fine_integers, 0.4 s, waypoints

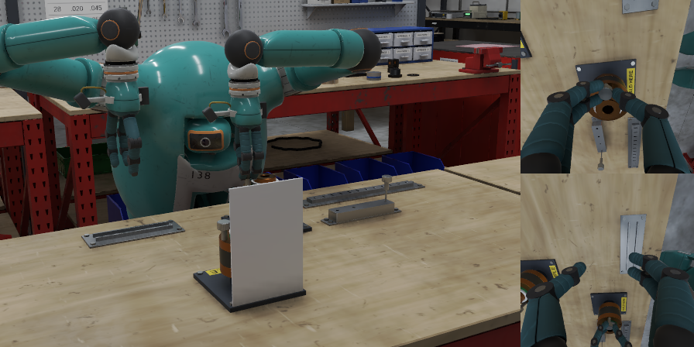R 436 -302 1026, 1 -1 -100, -100 0 -1, 61, tips 0 -40 146, 12 38 147, -12 38 147. L 441 -67 980, 0 0 -100, -99 16 0, 11, tips 0 15 145, 12 -13 146, -12 -14 146. Base. Camera 1627 -632 1320, -86 43 -26, 45 89 -2
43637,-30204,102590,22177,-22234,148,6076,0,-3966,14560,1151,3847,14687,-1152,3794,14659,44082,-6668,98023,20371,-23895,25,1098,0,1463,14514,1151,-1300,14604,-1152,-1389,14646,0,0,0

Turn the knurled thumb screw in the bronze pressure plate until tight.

43658,-30189,102594,22177,-22230,150,6149,0,-4017,14561,1152,3883,14690,-1151,3913,14663,44140,-6496,98077,7911,-30388,33,0,0,1368,14462,1151,-1255,14555,-1152,-1345,14598,5,-3,0
